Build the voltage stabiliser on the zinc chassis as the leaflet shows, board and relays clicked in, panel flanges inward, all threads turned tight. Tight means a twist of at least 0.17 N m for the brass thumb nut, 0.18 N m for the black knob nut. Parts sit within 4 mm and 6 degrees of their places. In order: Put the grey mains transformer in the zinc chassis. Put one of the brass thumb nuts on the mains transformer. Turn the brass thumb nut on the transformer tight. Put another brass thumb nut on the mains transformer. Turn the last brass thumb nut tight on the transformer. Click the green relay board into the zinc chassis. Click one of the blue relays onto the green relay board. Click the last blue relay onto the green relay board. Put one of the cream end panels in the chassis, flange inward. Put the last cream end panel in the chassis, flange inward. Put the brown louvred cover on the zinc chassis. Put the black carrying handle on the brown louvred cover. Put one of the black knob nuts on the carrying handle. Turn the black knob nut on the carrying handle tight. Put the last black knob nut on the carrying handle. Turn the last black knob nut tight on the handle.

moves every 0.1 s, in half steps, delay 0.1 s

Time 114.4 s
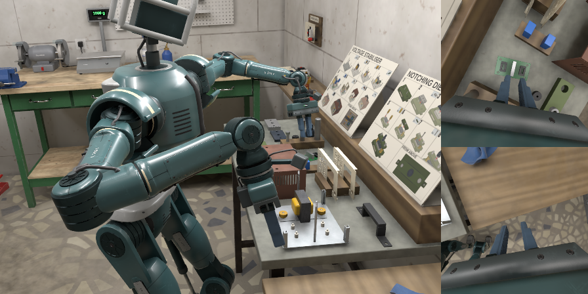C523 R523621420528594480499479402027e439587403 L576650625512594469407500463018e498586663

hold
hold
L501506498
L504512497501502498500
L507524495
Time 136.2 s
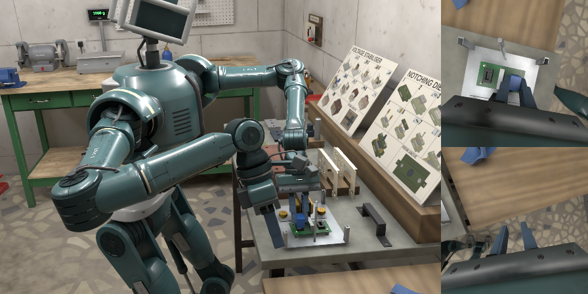C523 R523622419528594480499479402027e439587403 L547659491503594465400500491020e551579580

hold
hold
L500500500
hold
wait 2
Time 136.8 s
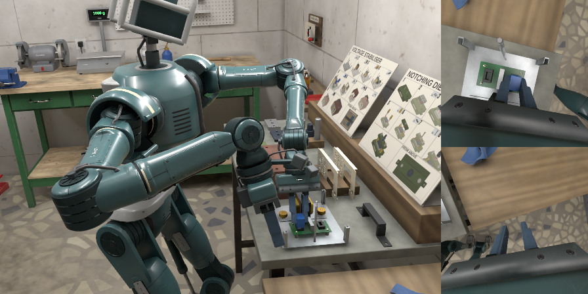C523 R523621419528594480499479402027e439586403 L547659491503594465400500491020e551579580

L500500500500500500513
hold
hold
hold
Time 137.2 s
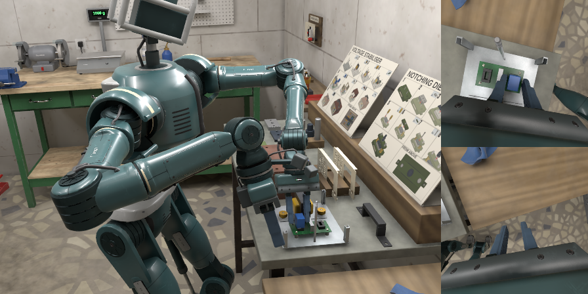C523 R522621419528594480499479402027e439586403 L546659491503594465400500491032e551579580

hold
L504492500
L506476501503498499500
L506444501
L503418504
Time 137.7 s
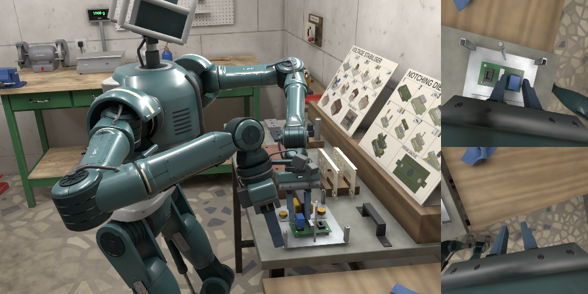C523 R523621419528594480499479402027e439586403 L547655491503594466400500490033e551578580

L503406520
L507410539
L513430567
L518458592502500501500
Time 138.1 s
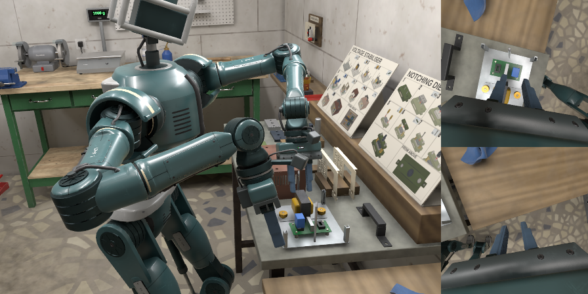C523 R523621419528594480499479402027e439586403 L548636497504594466400500490033e550568587

L521480609e483488608
L521494616
R500500500 L521498616502500501500
L522500619
